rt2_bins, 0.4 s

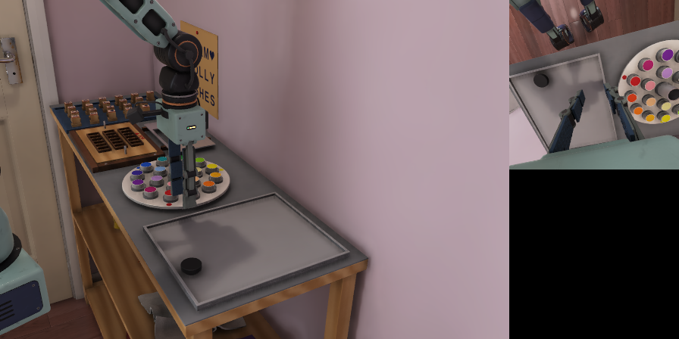R 418 -14 90, 0 1 -100, 23 97 1, 47. Camera -102 -724 568, 64 63 -44, 71 -70 3

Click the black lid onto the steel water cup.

0 91 70 127 128 128 128 169
